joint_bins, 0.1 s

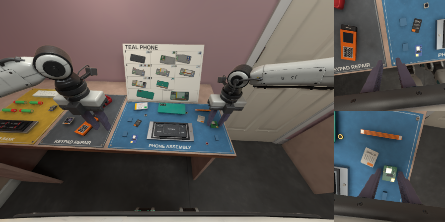R joints 109 42 -126 99 -78 66 -128, 475 -238 19, 0 0 -100, -4 -100 0, 45. L joints 86 60 -80 116 91 -97 54, 403 261 96, 0 0 -100, -5 -100 0, 36. Torso joints 347. Base. Head 0 48. Camera 149 0 472, 67 0 -74, 0 -100 0

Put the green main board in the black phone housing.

127 128 128 128 127 127 128 91 128 128 128 128 128 128 128 71 128 128 128 128 128 128
